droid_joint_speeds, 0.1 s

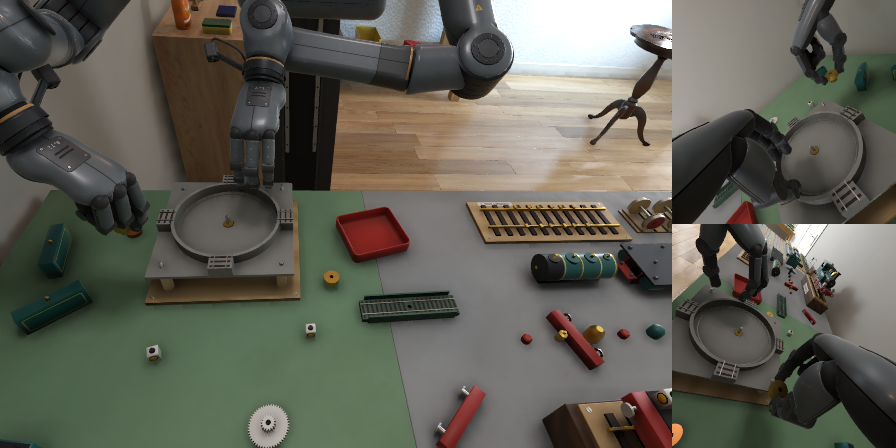R joints 9 48 0 110 78 -84 -43, 512 -307 128, 0 0 -100, 43 90 0, 9, tips 17 28 123, 25 63 124, 6 45 63, -14 43 56. L joints 54 19 -86 117 6 -97 95, 410 -135 127, 16 -3 -99, -97 16 -16, 36, tips 17 -21 123, 26 -72 125, 6 -74 124, -15 -74 121. Torso joints 686. Base. Camera 903 -112 510, -68 18 -71, 17 98 9

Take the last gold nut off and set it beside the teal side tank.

[-0.59, -0.10, 0.21, 0.55, -0.92, 0.43, 1.37, 1.00, 0.000, 0.000, 0.000, 0.000, 0.000, 0.000, 0.000, 0.000, 0.000, 0.000, 0.000, 0.000, -0.04, -0.55, -0.27, -0.29, -0.26, -0.42, 0.38, 0.66, 0.000, 0.067, 0.010, -0.001, -0.024, 0.010, 0.000, 0.002, 0.010, 0.000, 0.000, 0.000, -0.005, 0.000, 0.000, 0.00]
